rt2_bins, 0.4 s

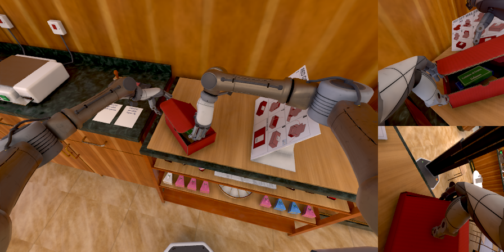R 606 -53 140, 29 36 -89, -96 8 -28, 76, tips 11 4 133, 25 96 135, 6 96 135, -10 97 132. L 742 90 121, -5 -37 -93, -58 77 -28, 49, tips 13 -18 134, 24 -85 136, 6 -83 136, -11 -84 131. Base. Head -2 50. Camera 134 -2 722, 63 -2 -77, -4 -100 0

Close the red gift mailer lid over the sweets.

0 128 128 128 128 128 128 78 129 130 128 128 128 128 128 128 128 127 128 127 128 129 127 129 128 128 134 128 128 128 128 128 128 128 128 128 128 128 128 128 128 128 128 128
